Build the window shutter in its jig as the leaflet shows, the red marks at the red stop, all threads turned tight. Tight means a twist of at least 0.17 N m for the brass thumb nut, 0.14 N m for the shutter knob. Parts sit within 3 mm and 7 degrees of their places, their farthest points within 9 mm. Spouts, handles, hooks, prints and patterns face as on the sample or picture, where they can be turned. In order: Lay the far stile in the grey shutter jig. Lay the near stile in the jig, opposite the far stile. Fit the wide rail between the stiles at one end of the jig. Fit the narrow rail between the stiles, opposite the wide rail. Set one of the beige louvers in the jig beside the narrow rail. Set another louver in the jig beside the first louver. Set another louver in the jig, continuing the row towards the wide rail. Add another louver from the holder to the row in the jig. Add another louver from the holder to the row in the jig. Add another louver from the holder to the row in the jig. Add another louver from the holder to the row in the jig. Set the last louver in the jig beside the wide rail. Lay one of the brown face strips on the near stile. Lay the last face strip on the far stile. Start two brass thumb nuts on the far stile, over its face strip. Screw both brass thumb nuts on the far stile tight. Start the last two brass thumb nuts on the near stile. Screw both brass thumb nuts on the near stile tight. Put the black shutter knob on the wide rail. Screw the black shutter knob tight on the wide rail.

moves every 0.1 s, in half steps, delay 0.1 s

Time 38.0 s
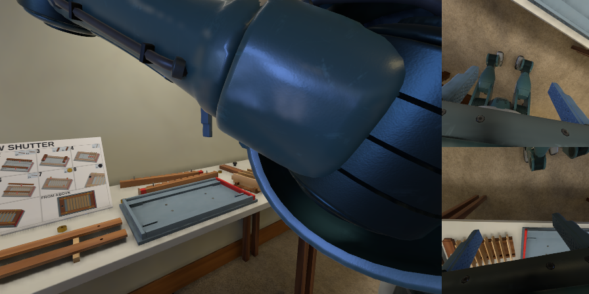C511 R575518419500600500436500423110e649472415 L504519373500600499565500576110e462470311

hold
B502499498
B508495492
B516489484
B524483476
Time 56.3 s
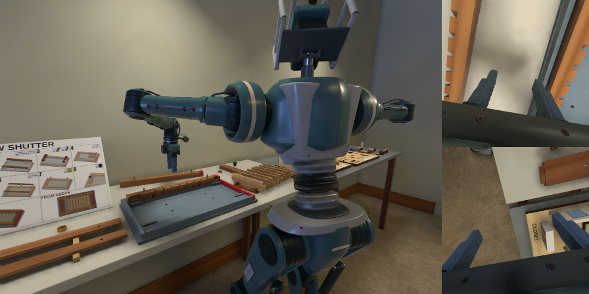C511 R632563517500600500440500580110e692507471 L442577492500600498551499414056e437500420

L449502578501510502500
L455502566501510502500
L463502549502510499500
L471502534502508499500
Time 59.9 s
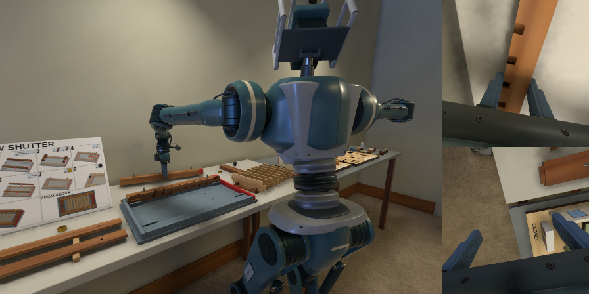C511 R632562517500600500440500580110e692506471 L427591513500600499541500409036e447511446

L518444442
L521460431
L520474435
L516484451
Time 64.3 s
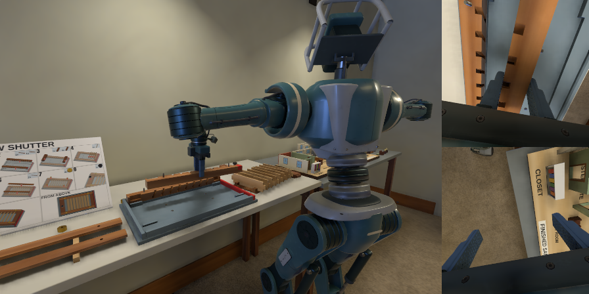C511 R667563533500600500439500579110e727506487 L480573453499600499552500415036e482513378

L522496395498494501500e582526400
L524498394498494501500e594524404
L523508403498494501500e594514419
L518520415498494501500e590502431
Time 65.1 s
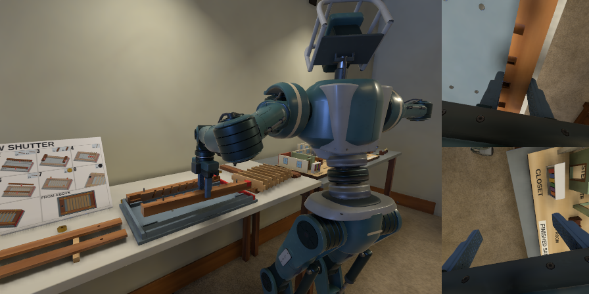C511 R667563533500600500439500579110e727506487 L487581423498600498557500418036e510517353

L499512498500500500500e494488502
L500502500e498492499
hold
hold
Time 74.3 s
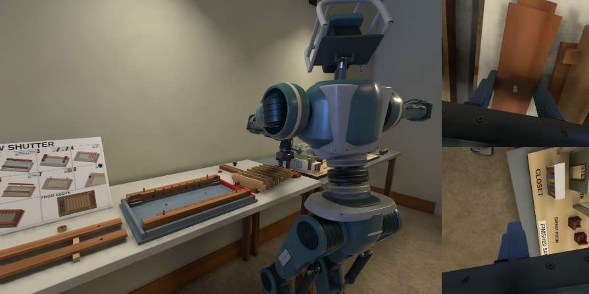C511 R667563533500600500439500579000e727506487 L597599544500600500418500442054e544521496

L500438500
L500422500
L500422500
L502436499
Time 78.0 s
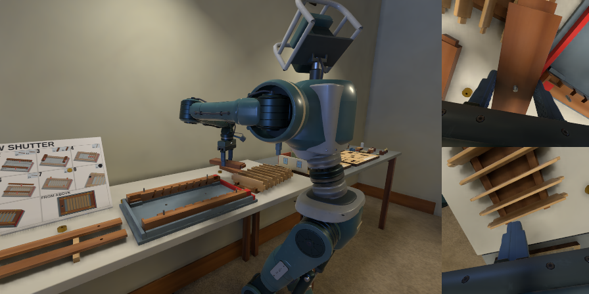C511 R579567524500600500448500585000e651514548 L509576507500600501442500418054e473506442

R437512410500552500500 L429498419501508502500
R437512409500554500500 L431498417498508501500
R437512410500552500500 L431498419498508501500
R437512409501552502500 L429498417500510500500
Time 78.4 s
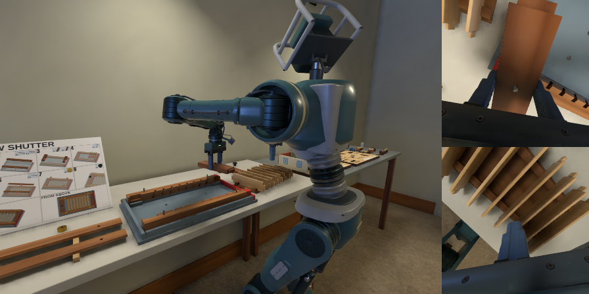C511 R565569502500600500487500599000e617524552 L492576488499600501436500423054e462504417

R437512409501552502500e368530471 L429498417500510500500e484492398
R437512409500552500500e370506464 L429498417501508502500e490490400
R437512410500552500500e378500456 L431498419501508502500
R437512410501552502500e386498447 L429498419500510500500
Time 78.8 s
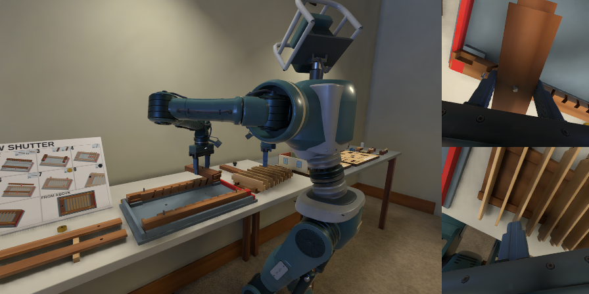C511 R554572485500600500520500598000e595527547 L479576472499600501432500427054e459503401

R439512410499552502500e395496438 L429500417500510500500
R437512410499552502500 L429498417501508502500
R437512410498552501500 L431498419501508502500
R440514412500550500500 L429496419498510501500
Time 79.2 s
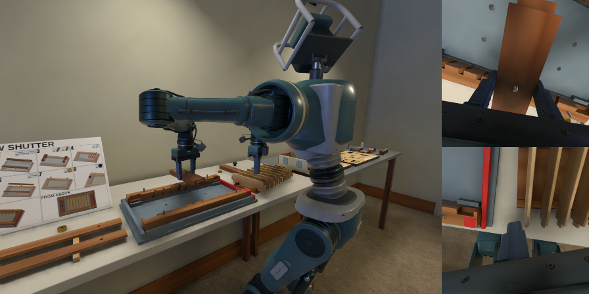C511 R541574466500600500555500584000e573527534 L464576455499600502427501432054e462503380

R448520424501542502500 L429498419500510500500
R459528439501534502500 L429498419501508502500
R475532466499522502500 L431498419501508502500
R489536485498510501500 L432498420501510502500
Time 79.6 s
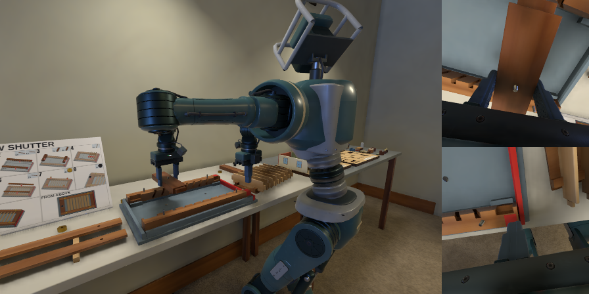C511 R530578450500600501578500563000e560532518 L449575437499600503423501437054e467505364

R497532497 L436502428500508500500
R499526498 L443508438500508500500
R501522502 L461526455
R501522502 L478540475
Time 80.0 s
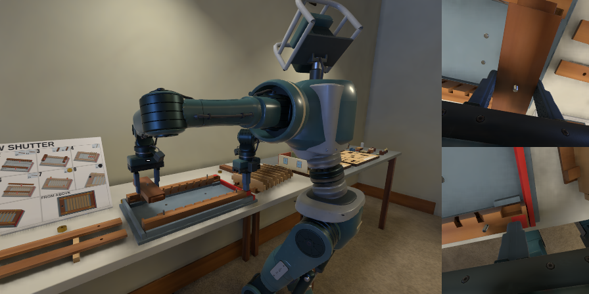C511 R528585448500600500581500559000e560535516 L435576422499600504419501442054e473506355

R501526502 L491540490499502502500
R501532502 L496530499
R501534502 L498516501500500500500
hold
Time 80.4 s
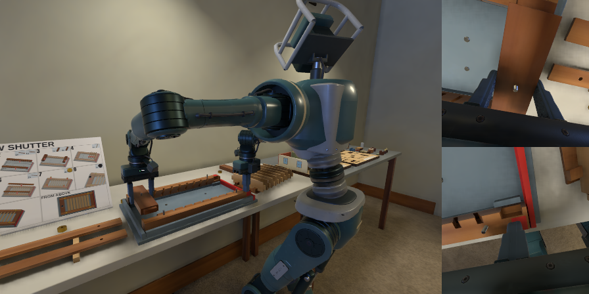C511 R528586448499600499581501559000e560535516 L433583418498600503418500443054e472507356

hold
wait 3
L496500501
L494500502
hold
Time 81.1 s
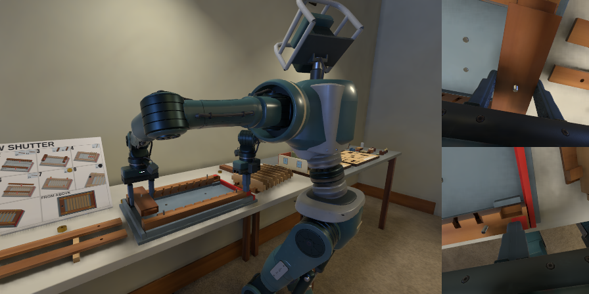C511 R528586448499600500581501559000e560535516 L433584418498600503418500443054e472507356

hold
hold
L499506502
L499510502
L498512501
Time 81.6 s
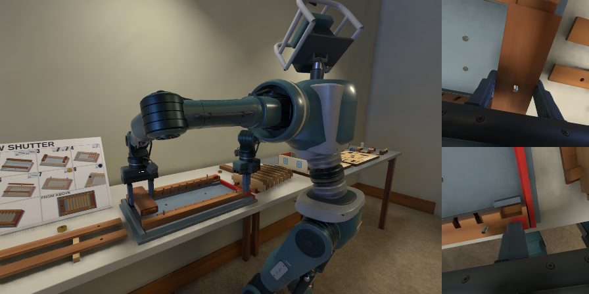C511 R528586448499600500581501559000e560535516 L433584419498600503418500443054e472507356

L498510501
L499508498
L499504496498500499500
L499504498497500497500
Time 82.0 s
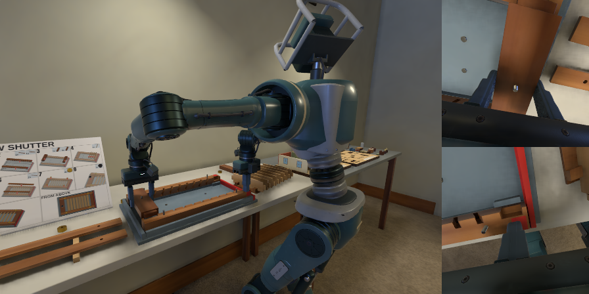C511 R528586448499600500581501559000e560535516 L433586419498600503418500443054e472507357

L498504501497500497500
L498506501495500497500
L498506499495500497500
L498512501497500497500
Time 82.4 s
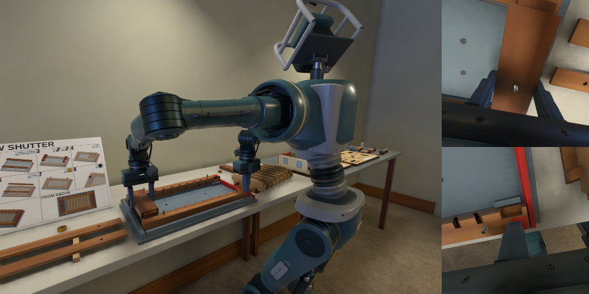C511 R528586448499600500581501559000e560535516 L433587419500600500418500443054e471507358

L496518501
L496522501e494496508
L498524501
L498524501
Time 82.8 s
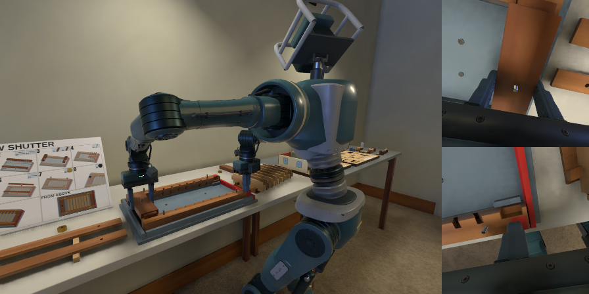C511 R528586448499600500581501559000e560535516 L433589419501600500418500443054e470507359

L498526501
L498524501
L498520501
L498518501
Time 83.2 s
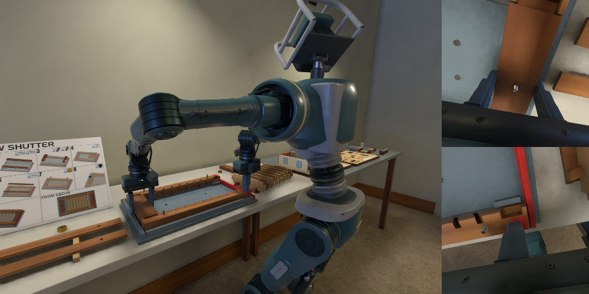C511 R528586448499600500581501559000e560535516 L433592419500600500418500443054e469507360

L498516501
L498510501
L498504501
hold
hold
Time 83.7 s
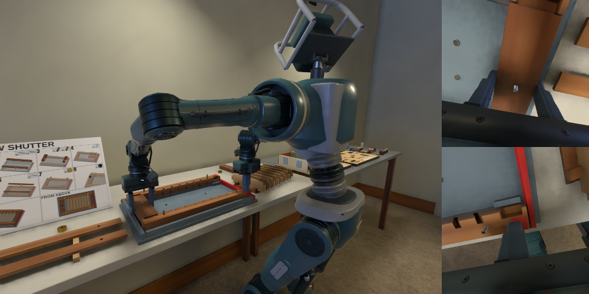C511 R528586448499600500581501559000e560535516 L433592419500600500418500443054e470507360

R501534502502500499540 L498504501499500498519
R501534502502500499540
R501534502499500498540
R508534506501500498540
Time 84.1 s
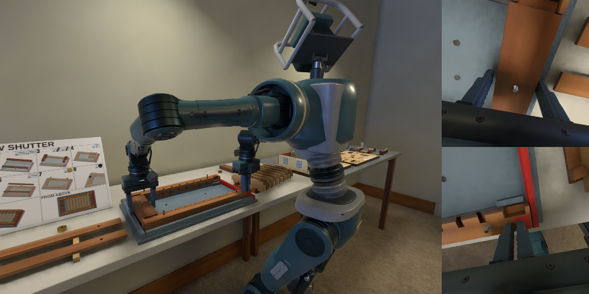C511 R527586447498600499581502559011e560535516 L433592419501600500418501443070e469507360

R514534510503500497540
R519534515505500494540
R525536520504500493534
hold
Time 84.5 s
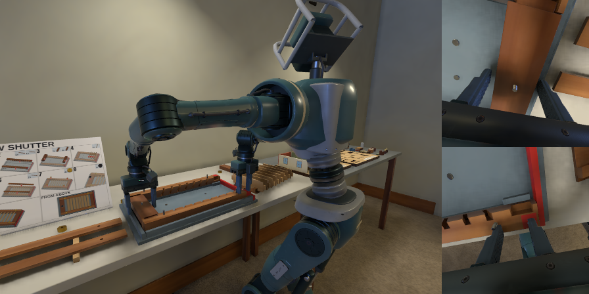C511 R525585445497600498581504559043e560535515 L432592419501600500418501443073e469507360

R523536520 L500502500498500501500
hold
hold
hold
hold
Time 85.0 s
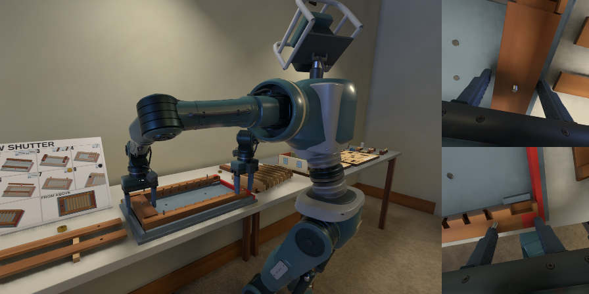C511 R525585445497600498581504559058e560535514 L432592418501600499418500443073e469507360

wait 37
R523530522 L501500502
R523506520 L501488502
R519478521 L501474502
R506452525 L502456501502500501500
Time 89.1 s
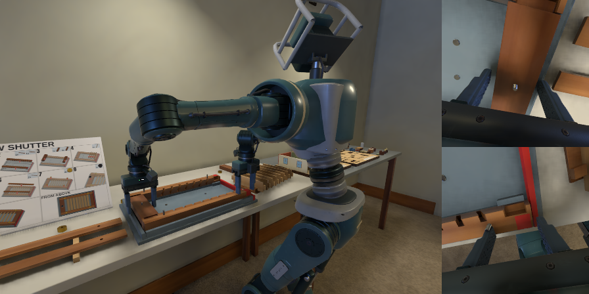C511 R528585447499600500581501559064e560535515 L433591419501600499418500443073e470507360

R493444533 L506448500502502501500
R488466558500498500500 L528444504500514500500
R484488584 L552440513499526498500
R482498600 L572444516500534500500
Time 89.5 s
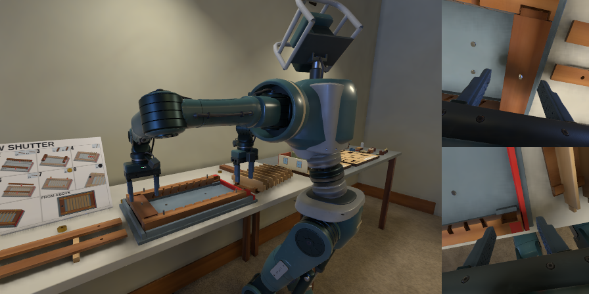C511 R526576457499600500580501560064e562530521 L437579420500600500414500449073e472506356

R480500605 L582450517500538500500
R482502606500498500500 L582456517500538500500
R485502607 L576460516499536498500
R485502609 L565466514499530498500
